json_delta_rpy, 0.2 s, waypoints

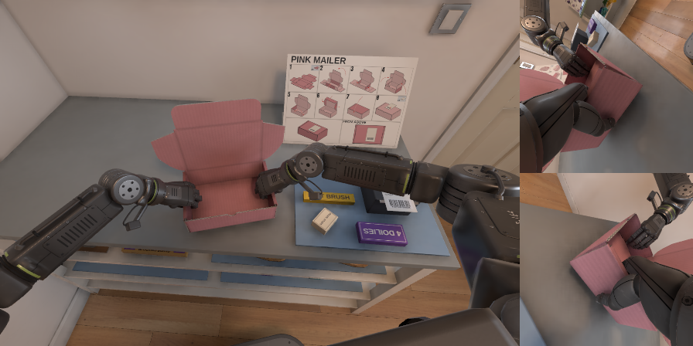R 514 -120 40, 32 0 -95, -5 100 -1, 5, tips 12 29 105, 18 46 104, 3 46 104, -11 44 102, -22 45 91. L 517 110 49, 34 0 -94, 7 100 3, 5, tips 13 -34 103, 18 -51 105, 3 -52 103, -10 -50 102, -24 -51 91. Base. Head -11 50. Camera 129 -19 622, 62 -12 -77, -20 -98 0

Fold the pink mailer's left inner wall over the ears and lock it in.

{"right": {"position": {"x": 0.0, "y": 3.3, "z": 1.0}, "rotation": {"roll": 0.1, "pitch": 0.1, "yaw": 0.0}, "grip": 0.00, "thumb": {"thumb_x": 1.3, "thumb_y": 22.7, "thumb_z": -9.0}, "index": {"index_x": -0.7, "index_y": -8.2, "index_z": -3.7}, "middle": {"middle_x": 0.3, "middle_y": -3.0, "middle_z": -1.2}, "ring": {"ring_x": 0.9, "ring_y": -4.8, "ring_z": -2.2}, "little": {"little_x": 0.0, "little_y": 0.1, "little_z": 0.0}}, "left": {"position": {"x": 0.0, "y": -0.1, "z": 0.1}, "rotation": {"roll": -0.2, "pitch": 0.1, "yaw": 0.0}, "grip": 0.00, "thumb": {"thumb_x": 2.0, "thumb_y": -15.4, "thumb_z": -6.4}, "index": {"index_x": -0.5, "index_y": 7.4, "index_z": -2.4}, "middle": {"middle_x": 0.0, "middle_y": 1.4, "middle_z": -0.7}, "ring": {"ring_x": 0.2, "ring_y": 1.0, "ring_z": -0.2}, "little": {"little_x": 0.1, "little_y": 0.0, "little_z": 0.0}}, "base": {"forward": 0.5, "left": -3.0, "turn_left": 0.2}}
